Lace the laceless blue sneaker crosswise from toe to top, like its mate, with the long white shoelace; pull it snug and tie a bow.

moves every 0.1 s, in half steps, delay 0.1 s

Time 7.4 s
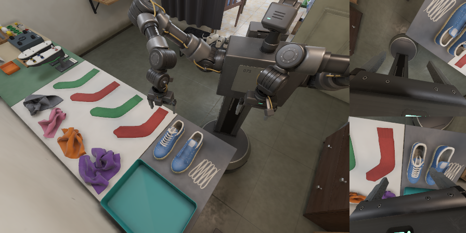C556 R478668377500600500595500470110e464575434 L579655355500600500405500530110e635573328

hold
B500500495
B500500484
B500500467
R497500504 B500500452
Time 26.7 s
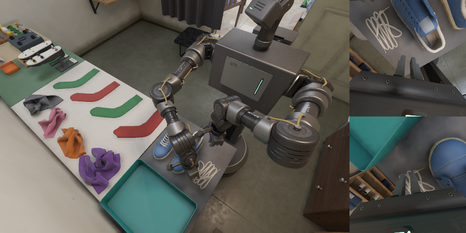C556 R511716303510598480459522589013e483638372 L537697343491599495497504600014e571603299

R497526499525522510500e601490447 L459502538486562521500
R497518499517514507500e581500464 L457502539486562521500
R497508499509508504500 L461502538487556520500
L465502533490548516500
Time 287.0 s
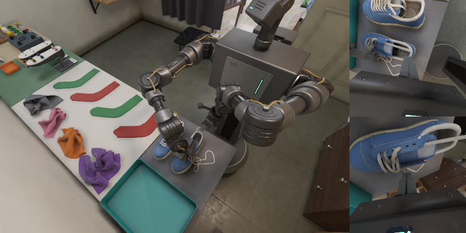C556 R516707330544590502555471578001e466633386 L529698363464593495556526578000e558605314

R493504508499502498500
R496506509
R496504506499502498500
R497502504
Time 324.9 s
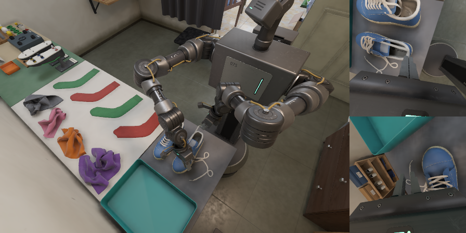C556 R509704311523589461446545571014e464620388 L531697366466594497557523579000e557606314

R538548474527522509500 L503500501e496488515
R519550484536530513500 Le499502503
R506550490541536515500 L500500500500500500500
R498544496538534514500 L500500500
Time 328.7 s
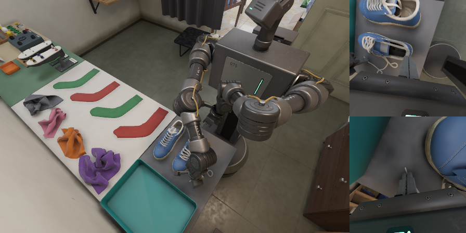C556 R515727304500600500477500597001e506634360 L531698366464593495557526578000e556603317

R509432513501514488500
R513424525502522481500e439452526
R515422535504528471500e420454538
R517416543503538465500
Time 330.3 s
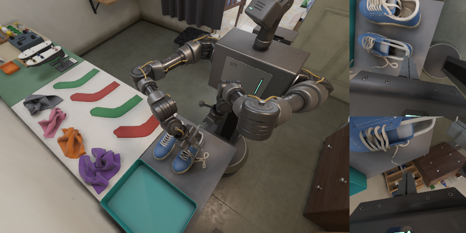C556 R522688331559579486555473579001e456633398 L531698366464593495557526578000e556603317

R496526497
hold
hold
R500500500
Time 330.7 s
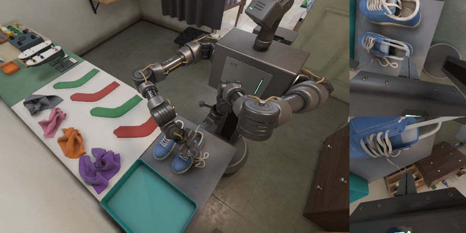C556 R521693331560579486556471578001e457636398 L531698366464593495556526578000e556603317

hold
hold
hold
hold
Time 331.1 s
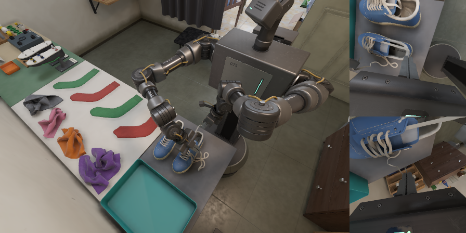C556 R521693330560579486556471578001e457636398 L531698366464593495557526578000e556603317

hold
hold
hold
R499514498
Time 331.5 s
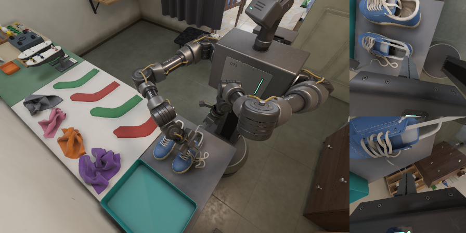C556 R521693331560579486556471578001e457636398 L531698366464593495557526578000e556603317

R497528499
R497538499
R497536499
R496534502
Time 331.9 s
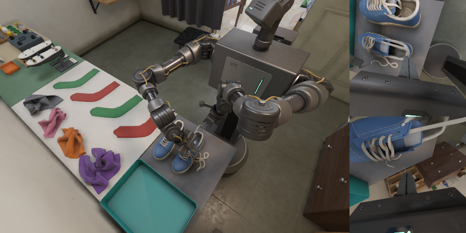C556 R521698330560579487556471578001e457638398 L531698366464593495556526578000e556603317

R496528504
R497518504
hold
hold
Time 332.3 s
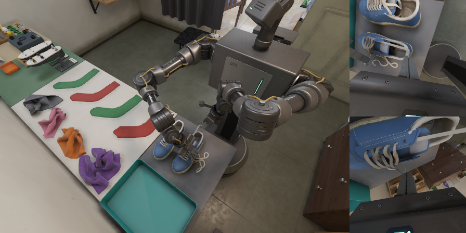C556 R520703331560579486556471578001e457642398 L531698366464593495557526578000e556603317

hold
hold
hold
R499500503
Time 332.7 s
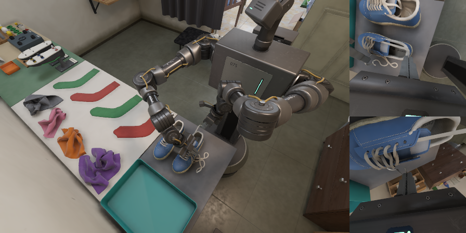C556 R520703331560579486556471578001e457642398 L531698366464593495556526578000e556603317

R499500503499500498500
R497502504498500496500
R496504504497502495500
R495506507496502493500
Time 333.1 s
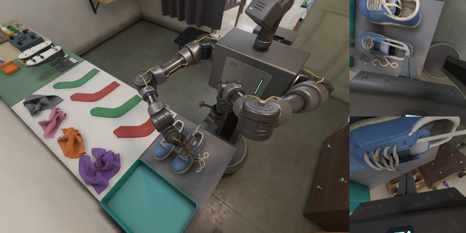C556 R520703331560578486555471578001e457642399 L531698366464593495556526578000e556603317

R496506509495502494500
R495506507
R496506506
R496506504499500498500
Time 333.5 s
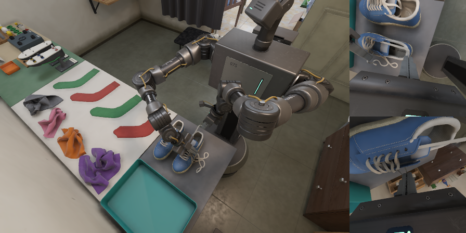C556 R519705333563576483555471578001e455645403 L531698366464593495557526578000e556603317

R496506506
R494506505
R494504505
R494506505
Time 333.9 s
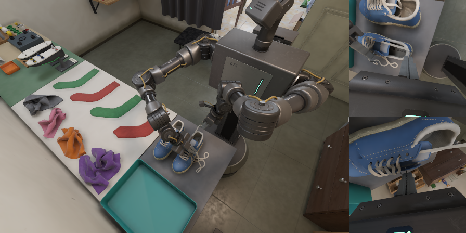C556 R518706334564575483555471578001e454646404 L531698366464593495556526578000e556603317

R496504504
R497504504
hold
R498502501
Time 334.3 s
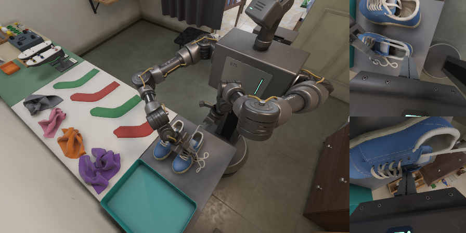C556 R517707334564575483555471578001e454647405 L531698366464593495556526578000e556603317

hold
R500500500
hold
hold
R500500500500500500511
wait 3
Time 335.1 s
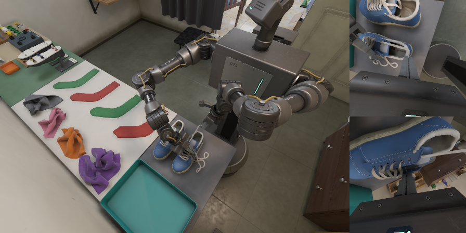C556 R516707335564575483555471578005e454647405 L531698366464593495557526578000e556603317

hold
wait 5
R500498500
R498494501
R495490503501500502500
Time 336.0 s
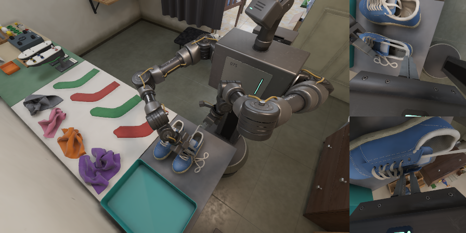C556 R516707335564575483555471578012e454647405 L531698366464593495557526578000e556603317

R492486502503498505500
R491484504507496510500
R489486505512494514500
R491490509514492520500
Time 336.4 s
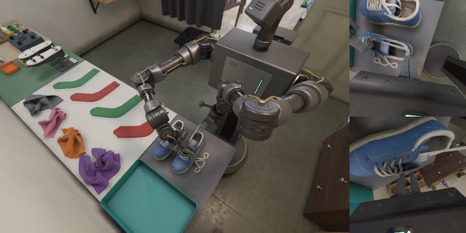C556 R515704335561578486555471578012e454644404 L531698366464593495557526578000e556603317

R493494508517490525500
R496496509521490530500e535436440
R496496511522490531500e540428437
R495496512521490530500e545426442
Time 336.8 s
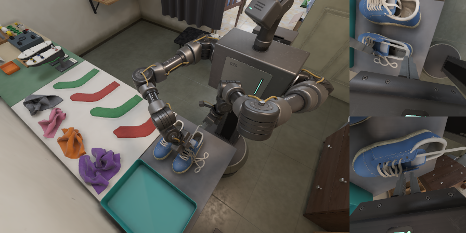C556 R513703337547588500555471578012e458634396 L531698366464593495557526578000e556603317

R492498515518490527500e541434453
R491500518515492521500e532442466
R490500521511494517500e521458480
R491500518507496510500e514476488
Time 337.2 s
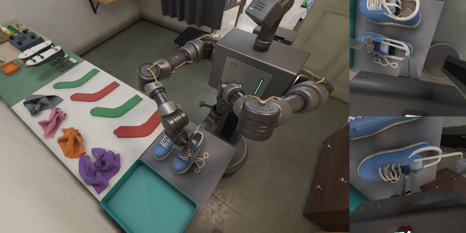C556 R512703340531594513555471578012e466621386 L531698366464593495557526578000e556603317

R494502514e505486497
R496504511e501490502
R496502506
R499498503500500500500
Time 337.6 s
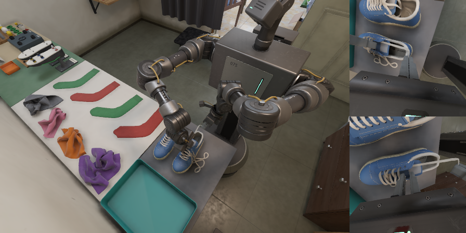C556 R511704343528595515555471578012e467617385 L531698366464593495556526578000e556603317

R500498500
hold
hold
R501504502
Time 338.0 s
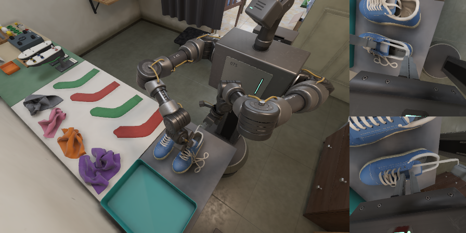C556 R511703343528595515555471578012e467617386 L531698366464593495557526578000e556603317

R503508501
R503514501
R503518501500500500509
R500520500
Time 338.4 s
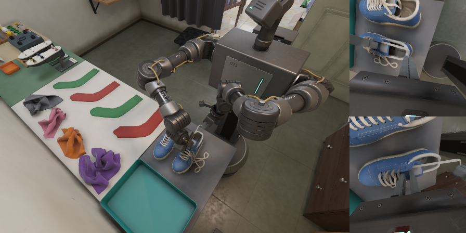C556 R511705343528595515555471578012e467618385 L531698366464593495556526578000e556603317

R498518496
R496514493
R496508491
R498506492
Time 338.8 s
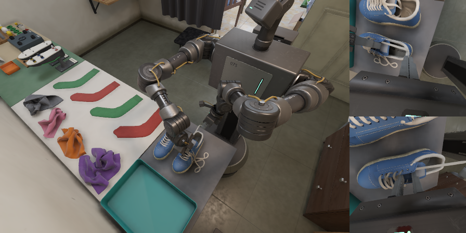C556 R511708342528595515555471578021e467620385 L531698366464593495556526578000e556603317

R500504491
R506502490
R509500491
R514500493
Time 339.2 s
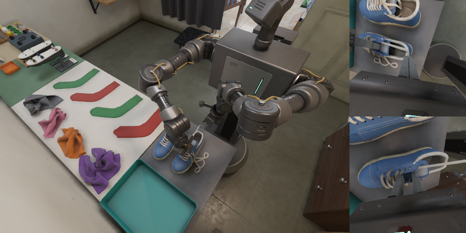C556 R511709340528595515555471578021e469621383 L531698366464593495556526578000e556603317

R513500494
R511500495
R506500495
hold
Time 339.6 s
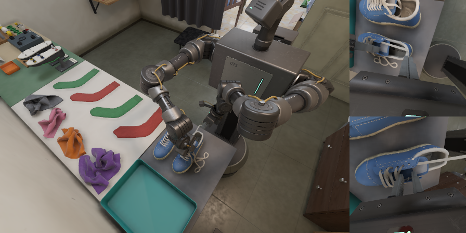C556 R513709339528595515555471578021e470621382 L531698366464593495557526578000e556603317

hold
hold
hold
hold
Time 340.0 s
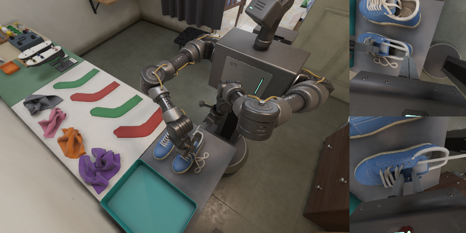C556 R513709339528595515555471578021e471621381 L531698366464593495557526578000e556603317

hold
hold
hold
R500500500500500500479
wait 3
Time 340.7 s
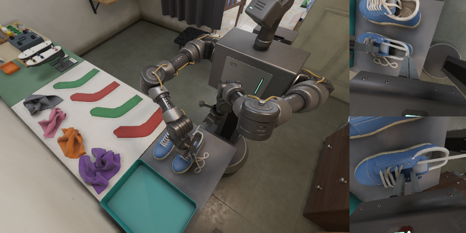C556 R513709339528595515555471578009e471621381 L531698366464593495556526578000e556603317

hold
hold
hold
hold
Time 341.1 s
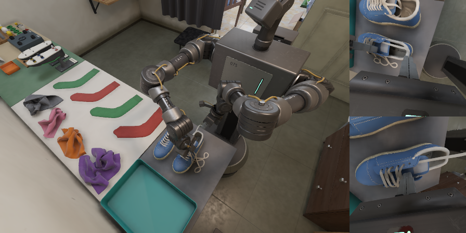C556 R513709339528595515555471578000e471621381 L531698366464593495556526578000e556603317

hold
R500500500
hold
R499502498
hold
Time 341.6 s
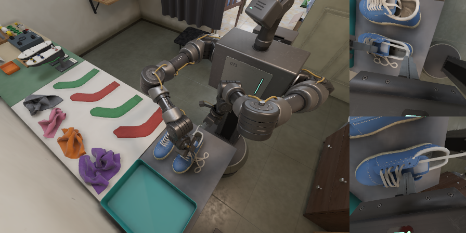C556 R513709339528595515555471578000e470621381 L531698366464593495556526578000e556603317

hold
R498500501
R497498504
R492496506
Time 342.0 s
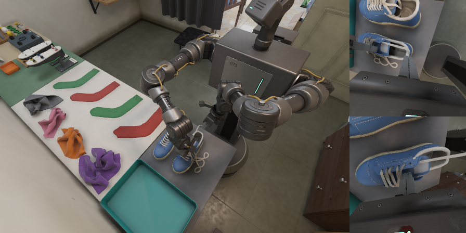C556 R513709338528595515555471578000e471622381 L531698366464593495556526578000e556603317

R488494508
R484490508
R481482507498498501500
R480474505494496501500
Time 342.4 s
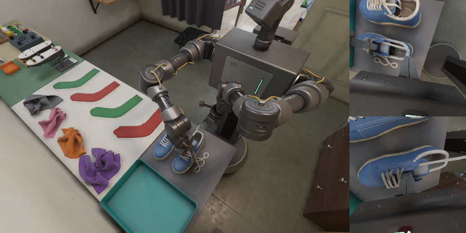C556 R511709340528595515555471578000e469621383 L531698366464593495557526578000e556603317

R481468503487490500500
R484466499478484500500
R485464496466474499500
R484464495455466500500
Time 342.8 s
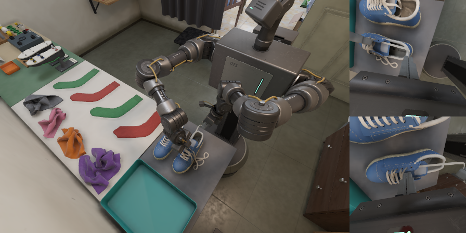C556 R507703340527596509550478583000e465617388 L531698366464593495556526578000e556603317

R483464493448462499500e451480576
R485466492446460500500e451490580 L500496496497500499500
R486466489444458499500e451504585 L499488485496504500500
R486466489442456500500 L498476470493510499500
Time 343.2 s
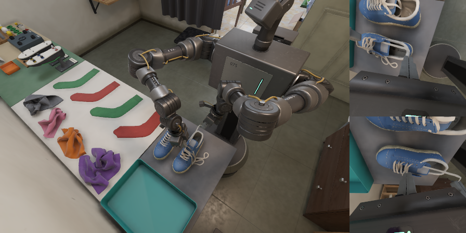C556 R504696339528595485528507596000e456613402 L531698366465593494557526578000e556603317

R484464490445456503500 L498464452487514497500
R485464492448454508500 L499452436485518496500e548436471
R485460492450452512500 L496442421480524496500e561420470
R486460494454450516500 L498434416479528495500
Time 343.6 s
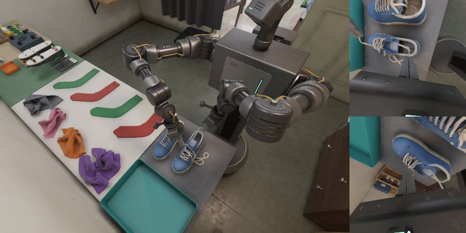C556 R501689337535585461499542591000e448616417 L531691358465593491563531571000e562596313

R484460495458450523500 L500428415479528493500
R484460495461448529500 L503424416477528489500
R483460497462448530500 L506420419474530488500
R484458499462448530500 L509414424473530487500
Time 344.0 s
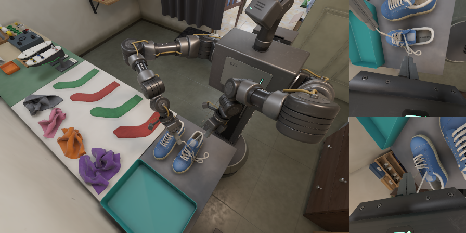C556 R498682336539577449464563568000e445616427 L531678342467593484577536553000e576583305

R485460501462448530500e496484531 L513410428472532485500e570426505
R484458499460448531500 L519406430471530483500e573412526
R484458499461448533500 L522404433472528485500e573416530
R487460500463450530500 L527402437472524489500e574424532
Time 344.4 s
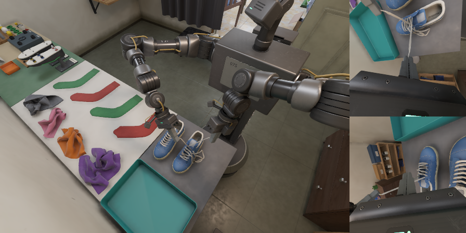C556 R495674336542571444432566533000e444613433 L533661327472592473589536529000e589569306

R488464499468456525500 L532402444473520496500e581426538
R489472501473464522500 L539400449473514500500e589432538
R492480502479474517500 L545398455474508506500e592444532
R496486502487484511500 L547398461475504513500e595456524
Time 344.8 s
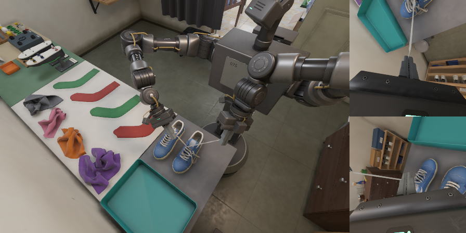C556 R492667336547566442417555496000e443611437 L539642316471587461593535510000e605555313

R499494498494492505500 L550396462474502515500
L550400462477502516500
L550400462476502514500
R500500500 L547404463479500513500
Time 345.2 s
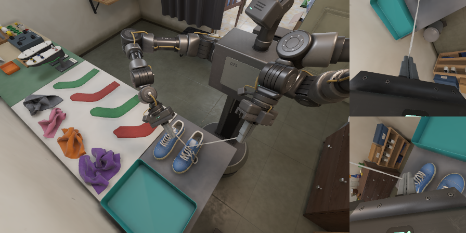C556 R491665336548565441415550486000e443611438 L549622309463577448590544501000e624548317

L542412468481500512500e582490517
L538424472487500509500
L530440479489500505500
L521458483495500503500
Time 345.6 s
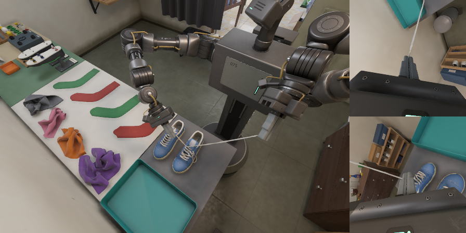C556 R491665336548565441415550486000e443611438 L557604302457567439586551494000e641546319

R500500500 L513474489
L506484495
L504492498
hold
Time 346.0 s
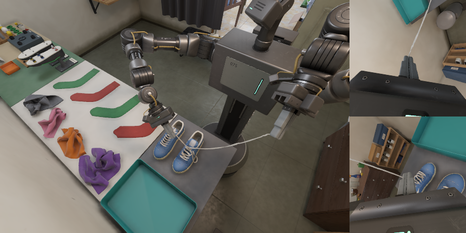C556 R492665336548565442415550486000e443611438 L560598300456565438585552493000e647546319

hold
hold
hold
hold
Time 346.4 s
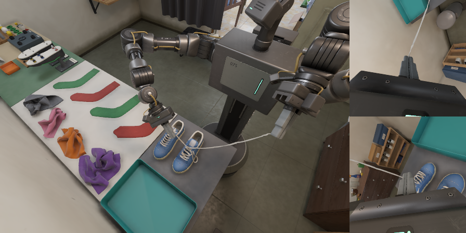C556 R492665336548565441415550486000e443611438 L561598300456565438585552493000e647546320

hold
L500500500
hold
hold
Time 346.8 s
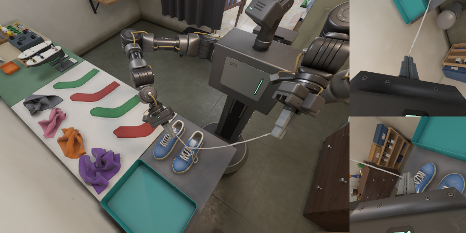C556 R491665336548565441415550486000e443611438 L561598300456565438585552493000e647546320

hold
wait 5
L494502505495508498500
L484506513491518496500
L473512522484532490500
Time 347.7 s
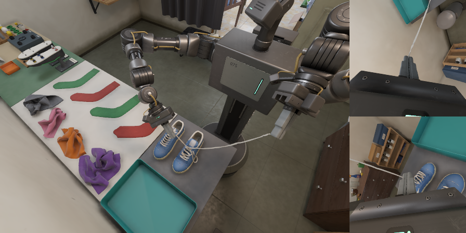C556 R491665336548565442415550486000e443611438 L560598300455564438585551492000e647546319

L464514531480542487500
L453520541474554484500e488506486
L445524547470564481500e486510480
L441524552465568479500
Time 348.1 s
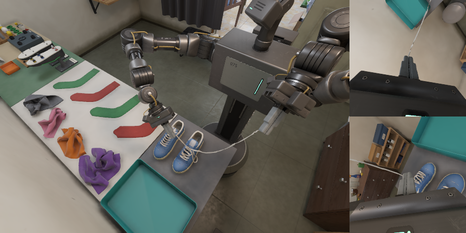C556 R492665336548565442415550486000e443611438 L554601305445561443583541463000e645547317

L442526554465570479500
L442528554468570480500
L445534552470572481500
L448546548474572488500
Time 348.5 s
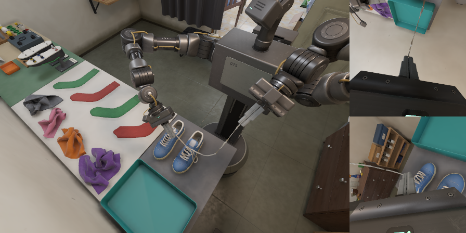C556 R491665336548565441415550486000e443611438 L542606316430558459560517422000e640551311

L455562545479572493500e480568420
L462580544487574497500e485594403
L470594542494576501500e491620393
L483600542499576503500
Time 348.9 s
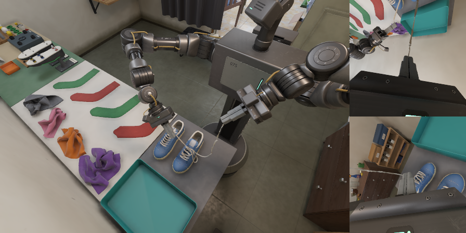C556 R491665336548565441415550486000e443611438 L533617325420559487517501402000e635563297

L498604546499576503500
L516600550502574504500
L532596555501572502500
L551592553501568502500
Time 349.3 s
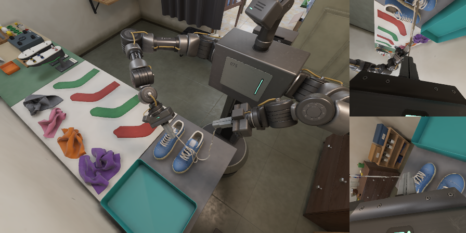C556 R491665335548565442415550486000e443611438 L531636334423558525468499405000e634589279

L561588541500560500500e523584475
L568586520502548499500e539576480
L566586498502536499500e544566489
L555584472502520499500
